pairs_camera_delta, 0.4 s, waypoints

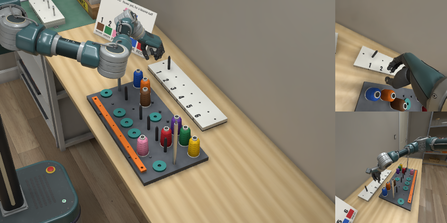R -67 -232 2031, -2 74 67, 97 -14 19, 21, tips 16 29 124, 24 64 125, 6 65 126, -10 40 66, -21 39 59. Base. Camera 2140, 2 -75 -67

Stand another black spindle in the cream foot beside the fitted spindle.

position x=-94 y=+78 z=-70 rotation rx=-0.2 ry=-0.3 rz=+0.3 grip=-1 thumb thumb_x=+0 thumb_y=+0 thumb_z=+0 ring ring_x=+0 ring_y=+0 ring_z=-1 little little_x=+0 little_y=+0 little_z=+0 | base forward=+0 left=+0 turn_left=+0.0
